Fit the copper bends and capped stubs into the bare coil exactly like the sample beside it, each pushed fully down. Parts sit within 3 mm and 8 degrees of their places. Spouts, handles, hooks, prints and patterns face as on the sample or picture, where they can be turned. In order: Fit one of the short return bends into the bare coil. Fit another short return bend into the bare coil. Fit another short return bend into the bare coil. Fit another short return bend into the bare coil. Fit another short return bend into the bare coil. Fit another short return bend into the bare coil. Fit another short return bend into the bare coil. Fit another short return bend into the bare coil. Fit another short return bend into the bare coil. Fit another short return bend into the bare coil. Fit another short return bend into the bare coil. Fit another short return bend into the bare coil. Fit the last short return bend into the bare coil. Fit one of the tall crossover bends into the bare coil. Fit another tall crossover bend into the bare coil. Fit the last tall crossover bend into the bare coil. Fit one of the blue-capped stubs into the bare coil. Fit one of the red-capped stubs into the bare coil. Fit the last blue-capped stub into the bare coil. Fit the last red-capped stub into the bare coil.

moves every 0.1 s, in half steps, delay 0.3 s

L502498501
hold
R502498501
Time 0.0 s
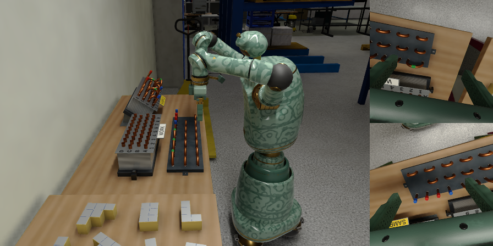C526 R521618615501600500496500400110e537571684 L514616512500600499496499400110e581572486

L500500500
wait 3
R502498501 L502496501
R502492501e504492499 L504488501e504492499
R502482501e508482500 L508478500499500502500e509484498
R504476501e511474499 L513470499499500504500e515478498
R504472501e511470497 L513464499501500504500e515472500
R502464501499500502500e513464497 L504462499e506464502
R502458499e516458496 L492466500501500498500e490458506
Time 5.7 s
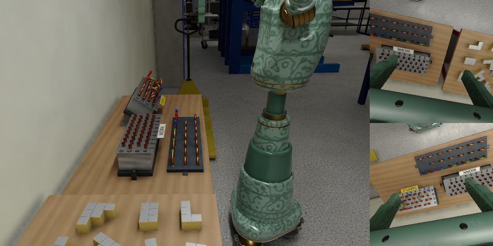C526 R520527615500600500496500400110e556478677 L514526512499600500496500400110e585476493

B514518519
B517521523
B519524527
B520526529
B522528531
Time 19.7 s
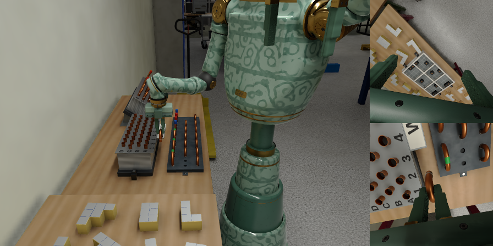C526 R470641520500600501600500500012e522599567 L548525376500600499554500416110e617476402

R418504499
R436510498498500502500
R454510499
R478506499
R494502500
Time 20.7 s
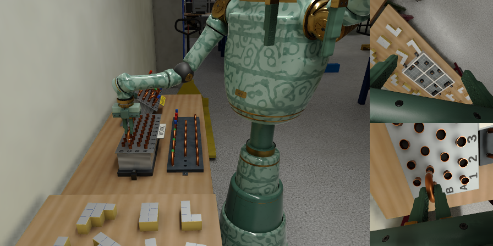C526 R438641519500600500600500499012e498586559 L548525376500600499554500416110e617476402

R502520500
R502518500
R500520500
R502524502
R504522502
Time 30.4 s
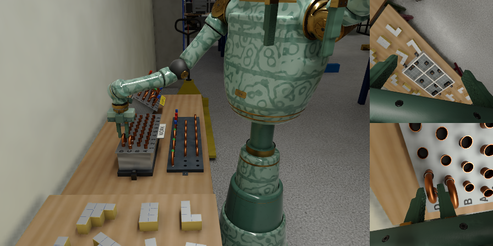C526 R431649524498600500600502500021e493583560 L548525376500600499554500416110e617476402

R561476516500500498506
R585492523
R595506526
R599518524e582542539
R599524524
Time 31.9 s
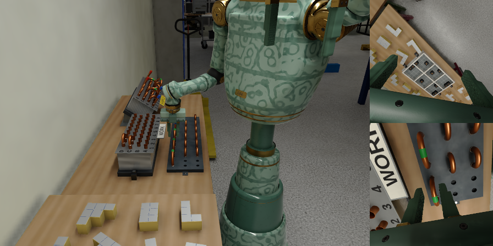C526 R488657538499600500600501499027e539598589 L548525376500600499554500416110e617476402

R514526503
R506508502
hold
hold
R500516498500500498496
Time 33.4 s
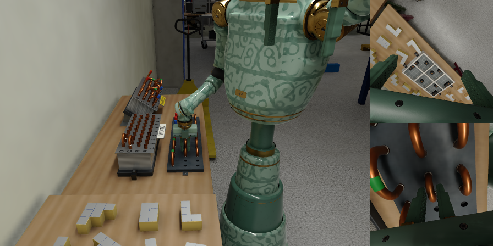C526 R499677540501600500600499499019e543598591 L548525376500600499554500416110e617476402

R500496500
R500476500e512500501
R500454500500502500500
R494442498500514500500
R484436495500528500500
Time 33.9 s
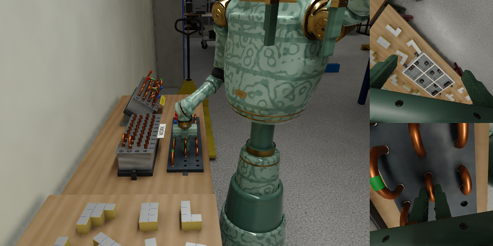C526 R499676540501600500600499499012e543598591 L548525376500600499554500416110e617476402

R475432488500536500500
R463428484500536500500
R455430481500536500500
R447438479502536500500
R439446474502536500500
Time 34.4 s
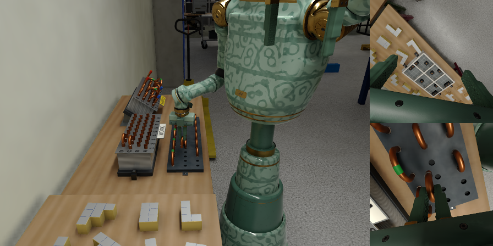C526 R495659538500600500598500478012e548599588 L548525376500600499554499416110e617476402

R436452472500536500500
R432462470500534500500
R428470470500534500500
R424478469500536500500
R426486469500536502500
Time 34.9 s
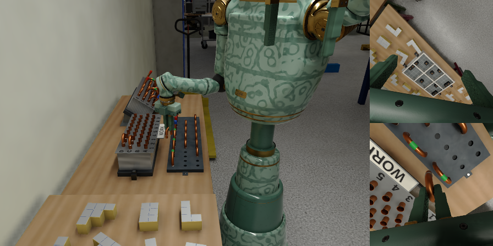C526 R479644532500600500584500446012e541602569 L548525376500600499554499416110e617476402

R428496472500534502500
R433504474500534502500
R449512481500530502500
R467516488500524502500
R484510495500514502500
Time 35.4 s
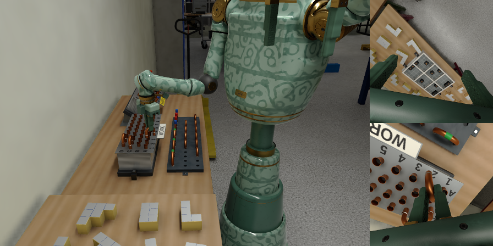C526 R458640524501600500562500422012e525598553 L548525376500600499554499416110e617476402

R496504500
R500500500
hold
R500500500
R500506500
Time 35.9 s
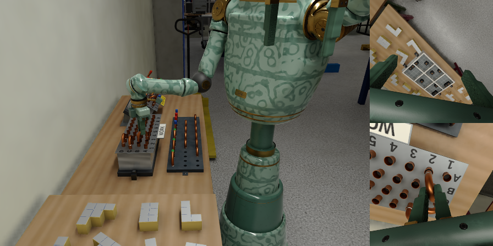C526 R452643521500600500550500413012e517595550 L548525376500600499554500416110e617476402

R498510502498500500500
R498512502
R500514502
R500518500
R502522500
R502526500
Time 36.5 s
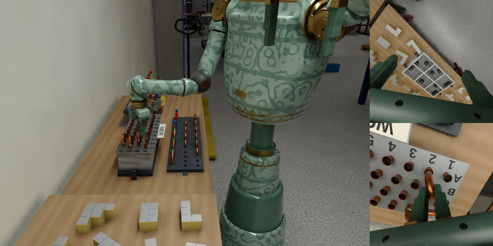C526 R451645521500600499550499413012e517595551 L548525376500600499554500416110e617476402

R504526502
R504528502
hold
hold
hold
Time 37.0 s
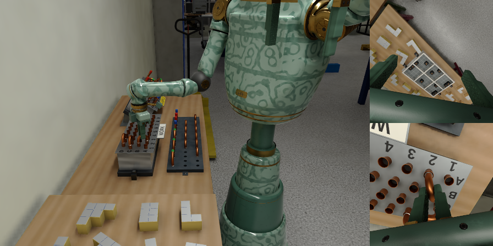C526 R451648521499600499550500413012e516595552 L549525376500600499554500416110e617476402

R502516502
R502504502500500498510
R502502500500500498509
R500494500
R502472500
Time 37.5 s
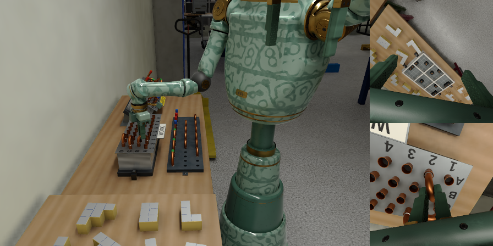C526 R451648521499600499550500413012e516595552 L549526376500600499554500416110e617476402

R506456500498498500500
R530468508500486500500
R557490518500472500506
R575506525500466500500e564524540
R584516529502464500500
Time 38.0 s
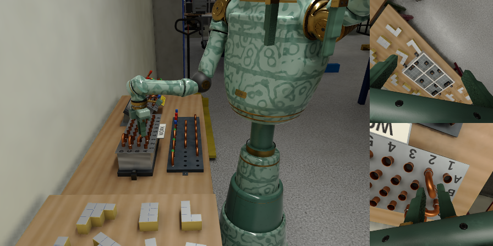C526 R452644521500600499550499414021e518596551 L548525376500600499554500416110e617476402

R586522529502464500500
R586524527500464498500
R584528527500464498500
R582532527500464500500
R580534527500464500500
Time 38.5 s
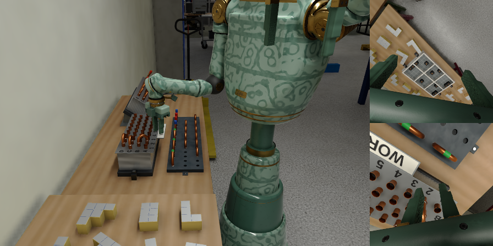C526 R472645527499600500574500433027e535601561 L548525376500600499554500416110e617476402

R580536527500464498500
R577542525500466498500
R573546523500466500500
R567552522502464500500
R559554520500466500500
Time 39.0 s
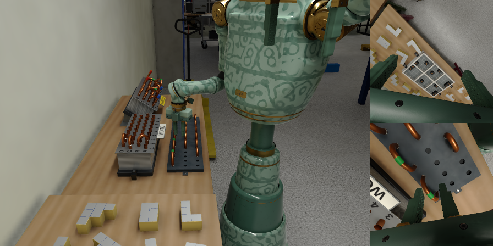C526 R495654535500600500593500462027e550600580 L548525376500600499554500416110e617476402

R543550515500470500500
R527540510500476500500
R512522505500486500500
R504508502
hold
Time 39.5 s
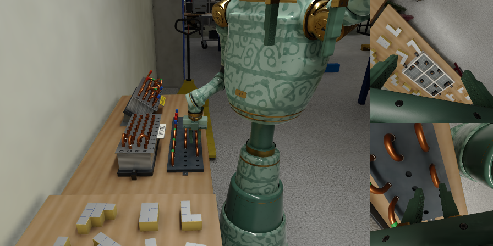C526 R512667540500600500600500493027e554596595 L548525376500600499554500416110e617476402

hold
R500516500500502498496
R500532498500502498492
R498530498
R498520500
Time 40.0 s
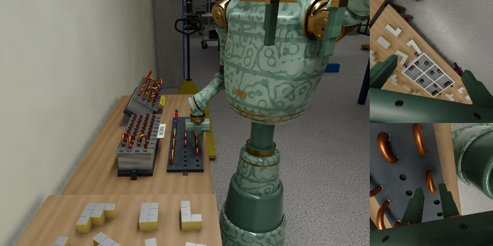C526 R513671540500600500600500500027e553595596 L548525376500600499554500416110e617476402

R500510502
hold
R500500500
R500500500500500500481
hold
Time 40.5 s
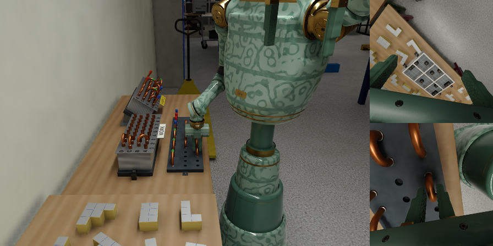C526 R513677540501600501600499499019e552596595 L548525376500600499554500416110e617476402

hold
hold
R502496500
R502476500
R498454500
R482440499
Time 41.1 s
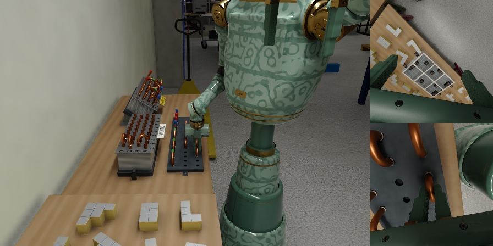C526 R513677540501600501600499499012e551596595 L548525376500600499554500416110e617476402

R462434496
R444432493
R432430492500500500500
R424434491
R418440491
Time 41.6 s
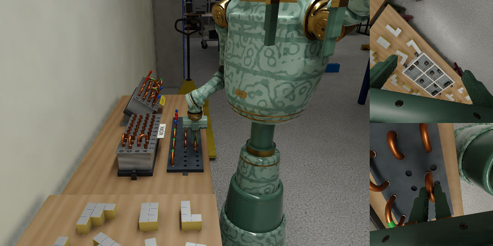C526 R509665540501600500600499499012e552596596 L548525376500600499554500416110e617476402

R416446491
R412452491
R410458490
R406462490500500502500
R404470490
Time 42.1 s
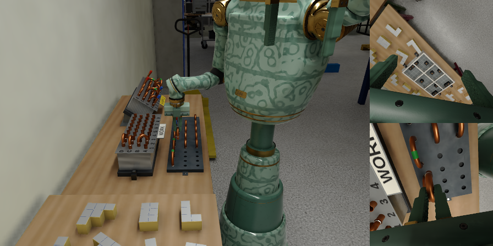C526 R488647538501600500600499499012e539599588 L548525376500600499554500416110e617476402

R404478492
R410492492
R420508491
R440520494
R460524498
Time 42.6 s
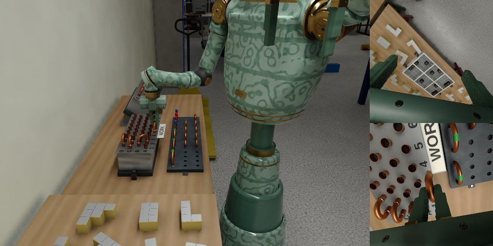C526 R462639535500600501600500499012e518596578 L548525376500600499554500416110e617476402

R482516499
hold
hold
hold
hold
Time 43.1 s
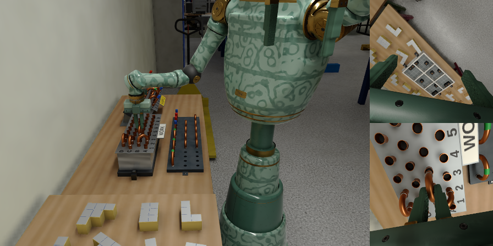C526 R448643533500600501600500499012e507592573 L548525376500600499554500416110e617476402

hold
R500508500500498500500
R500514500498498500500
R500516500
R500516500
R500518500
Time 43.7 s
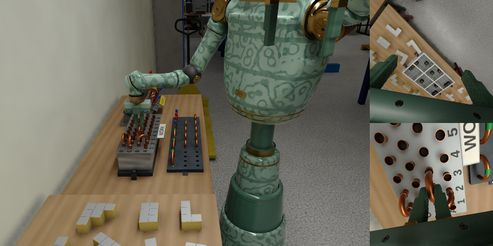C526 R448644533500600501600500500012e507592574 L548525376500600499554500416110e617476402

R500520500
R502524500
R504528502
R504530502
hold
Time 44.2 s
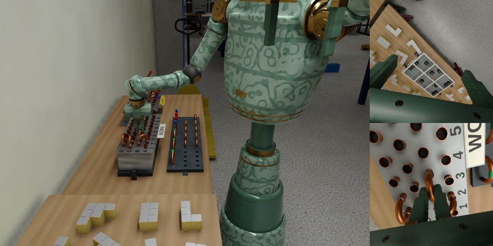C526 R448648533500600500600500500012e507592574 L548525376500600499554500416110e617476402

hold
hold
R502518502
R502506500500500498510
R502504500500500498509
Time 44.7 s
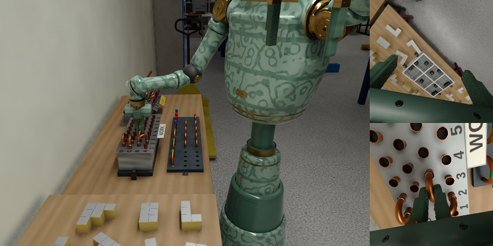C526 R448648533499600500600501500012e507592574 L549526376500600499554500416110e617476402

hold
hold
R502492500
R500474502
R504458504e506504498
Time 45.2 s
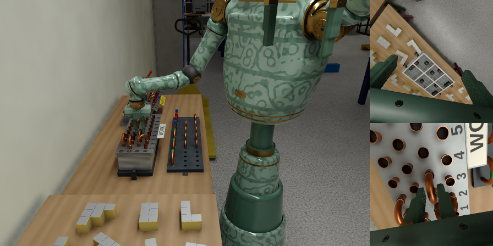C526 R447649533500600500600500500021e507592574 L548525376500600499554499416110e616476402

R527462514
R554480527500500500506
R574500539
R583516545
R585528545
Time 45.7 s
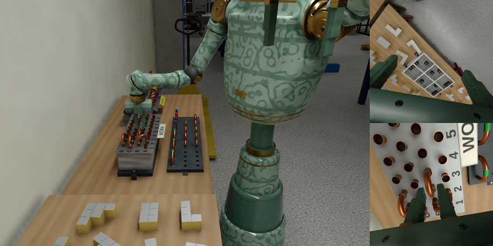C526 R450642534500600500600500500021e510593575 L548526376500600499554500416110e617476402

R584536543e577504551
R582540543e577500547
R582542543
R578548541502500498500
R574554539
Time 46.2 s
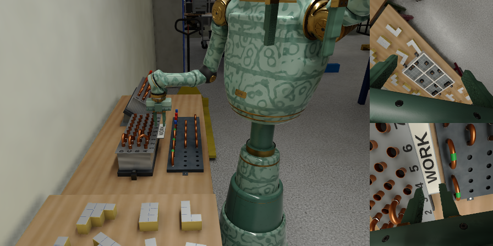C526 R472647546499600500600501500027e529597590 L548525376500600499554500416110e617476402

R566560536
R556562532
R543556521
R527546514
R514526507
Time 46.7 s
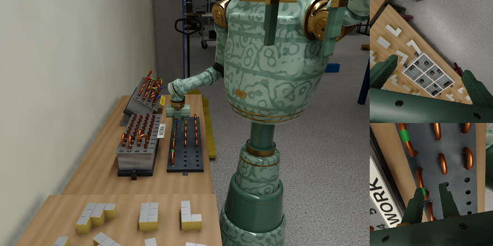C526 R492661557500600500600500500027e547593602 L548525376500600499554500416110e617476402

hold
hold
hold
R500516500500502500496
R500534500500502500492
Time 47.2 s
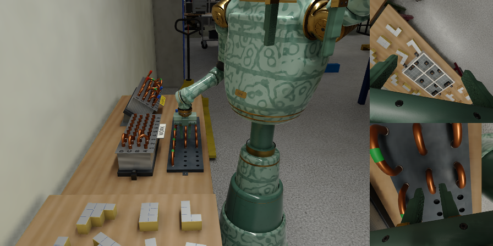C526 R499670560500600500600500500027e551592604 L548525376500600499554500416110e617476402

R498532500
R500522500
R500510500
R500502500
hold
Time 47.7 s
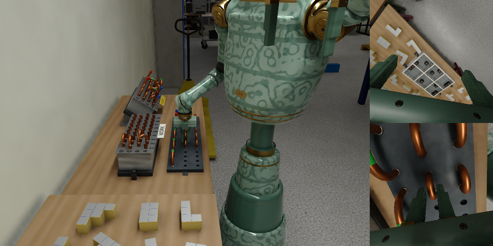C526 R499676560501600500600499499019e550593602 L548525376500600499554500416110e617476402

R500500502500500500481
hold
hold
hold
R502488500e510498499
R502464500
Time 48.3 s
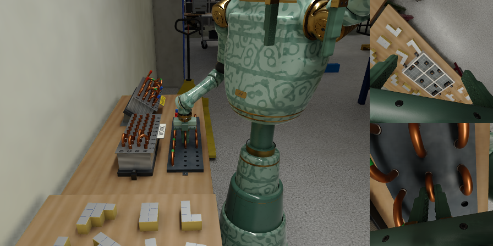C526 R499677560501600500600499499012e549593602 L548525376500600499554500416110e617476402

R494444498
R482432497
R470424492500500500500
R457420489
R445422487
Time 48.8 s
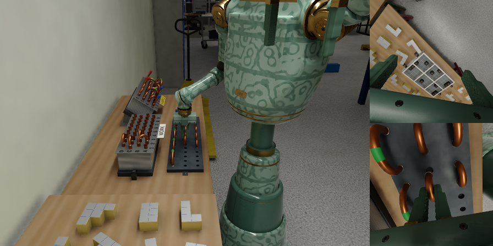C526 R498668560500600500600500499012e551592603 L548525376500600499554500416110e617476402

R435426484
R427434481e436514472
R421444479e430510466
R415452479e422504465
R411460479e418498465
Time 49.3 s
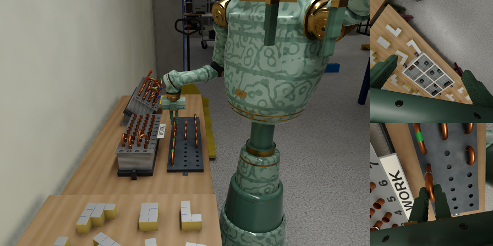C526 R484647556500600500600500499012e542593602 L548525376500600499554500416110e617476402

R411470479e420494461
R409478478e422488457
R405486476e425484453
R405496476500498502500e429480450
R409508476
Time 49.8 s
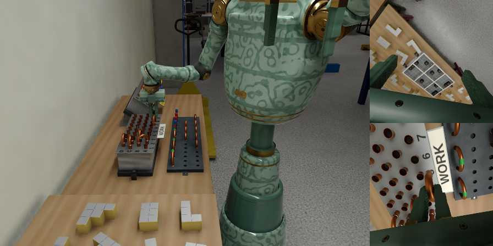C526 R460637550501600501600499499012e520594592 L548525376500600499554499416110e617476402

R419520479
R435528484
R456532491
R476526495
R490512497
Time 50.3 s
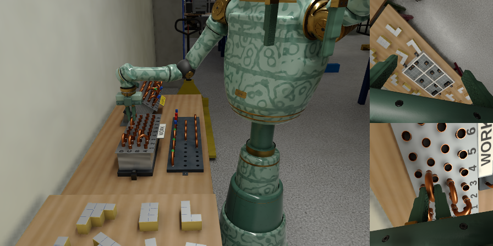C526 R436639544501600501600499500012e500587578 L548525376500600499554499416110e617476402

hold
hold
hold
hold
R502506500498500500500
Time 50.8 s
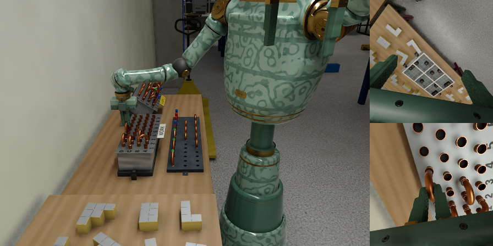C526 R431643543500600501600500500012e496584574 L548525376500600499554500416110e617476402

R502512500
R502514500
R500516500
R500518500
R502520500
R502524500
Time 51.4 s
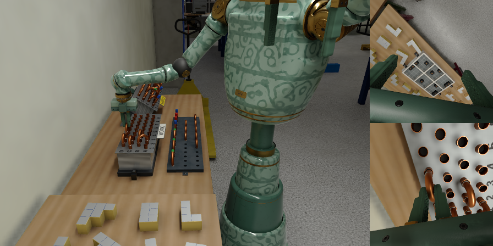C526 R431645543500600500600500500012e496585574 L548525376500600499554500416110e617476402

R504528502
R504528502
hold
hold
hold
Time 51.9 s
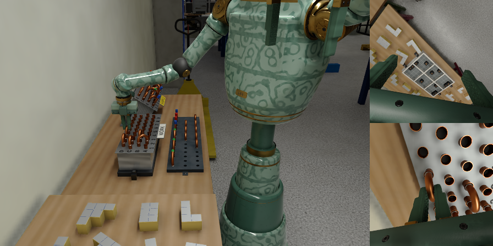C526 R431648543499600500600501500012e495584573 L549525376499600499554500416110e617476402

R504516502
R502506502500500498510
R502504500500500498509
R502502500
hold
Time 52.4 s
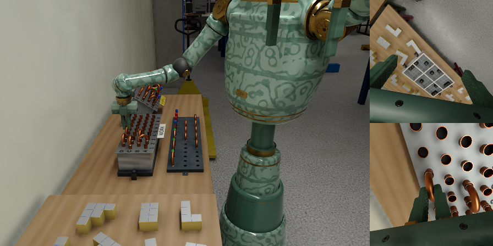C526 R431648543499600500600501500012e496585573 L549526376500600499554500416110e617476402

R502492500
R500476500
R504458502
R532460508
R563476514500500500506
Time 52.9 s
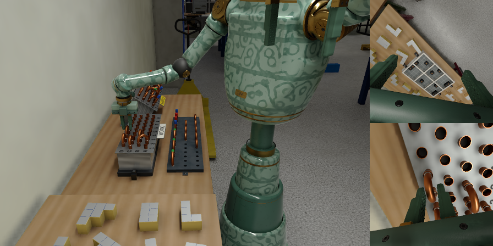C526 R431648543500600500600500500021e496585573 L548525376500600499554500416110e617476402

R585492519
R597504522e575532545
R599512522
R601518520
R601522520
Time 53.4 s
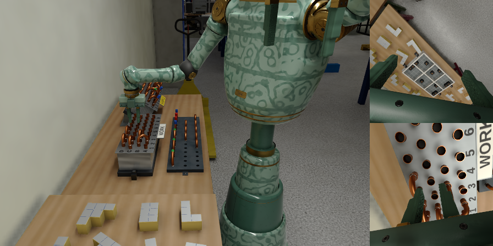C526 R443641545499600500600501500027e505590582 L548525376500600499554500416110e617476402

R601524520e582510539
R601528520
R599530520
R595534520502500498500
R593538520
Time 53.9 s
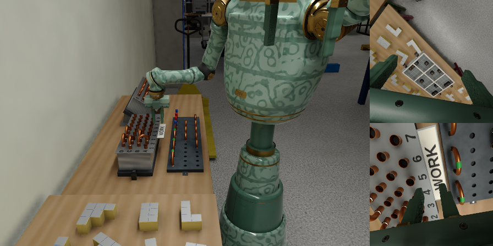C526 R470645551499600500600501500027e528595594 L548525376500600499554500416110e617476402

R591544520e575484527
R589548518e571482522
R579554515e557482518
R571558514
R551554511
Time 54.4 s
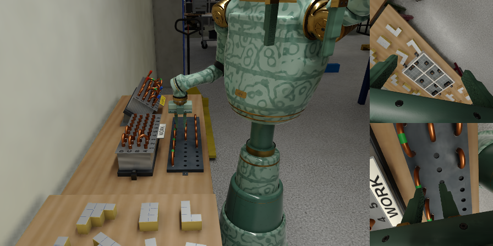C526 R496655556500600500600500500027e550592604 L548525376500600499554500416110e617476402

R532544508
R516524505
R506506502
R502500500
hold
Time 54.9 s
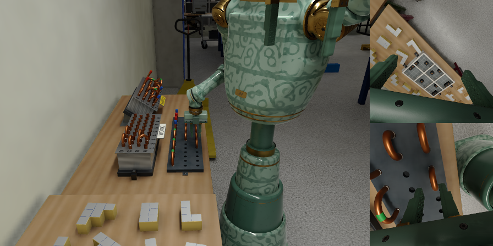C526 R513669560500600500600500500027e560588607 L548525376500600499554500416110e617476402

R500502500500500500496
R500518500
R500532500500500500496
R500530498
R500522500
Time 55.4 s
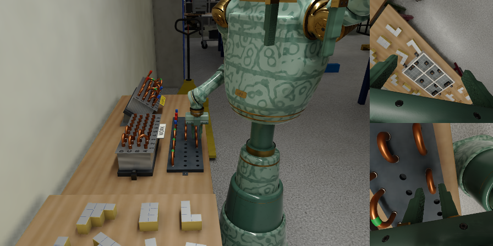C526 R513671560500600500600500500023e560588607 L548525376500600499554500416110e617476402

R500512500
hold
hold
R500498500500500500481
hold
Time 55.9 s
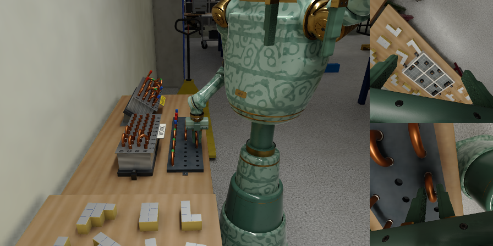C526 R513677560500600500600500500019e559590605 L548525376500600499554500416110e617476402

hold
hold
R500496500
R500478500
R498454500
R482436499
